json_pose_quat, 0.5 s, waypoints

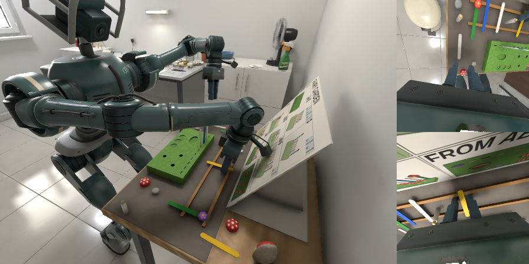R 559 -8 18, -20 0 -98, 0 -100 0, 23. L 398 261 131, 11 -25 -96, -13 -96 24, 24. Base. Camera 671 -448 432, -37 76 -54, 90 44 0
{"right": {"position": [0.559, -0.008, 0.018], "rotation": [0.001, -0.995, -0.002, 0.103], "gripper": 0.023}, "left": {"position": [0.398, 0.261, 0.131], "rotation": [0.123, 0.989, -0.059, 0.061], "gripper": 0.024}, "base": [0.000, 0.000, 0.000]}

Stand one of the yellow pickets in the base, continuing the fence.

{"right": {"rotation": [0.000, -0.995, -0.010, 0.100], "gripper": 0.000}, "left": {"position": [0.399, 0.261, 0.130]}}
